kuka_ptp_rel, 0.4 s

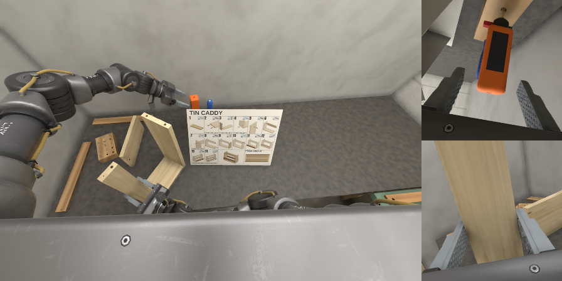R joints 20 -6 -107 82 46 -7 -160, 280 278 183, 50 86 6, 87 -50 0, 60. L joints 80 25 -107 60 -24 31 63, 691 105 223, 18 -74 -65, 97 22 1, 68. Torso joints 863. Base. Camera 116 -6 765, 53 -1 -85, -3 -100 0

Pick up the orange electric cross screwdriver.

R: PTP_REL {A1 -0.40, A2 -0.10, A3 -0.03, A4 -1.18, A5 0.01, A6 0.93, A7 0.42}
R: GRIP(49.6)
L: PTP_REL {A1 0.03, A2 0.05, A3 0.01, A4 0.08, A5 -0.01, A6 -0.03, A7 0.01}
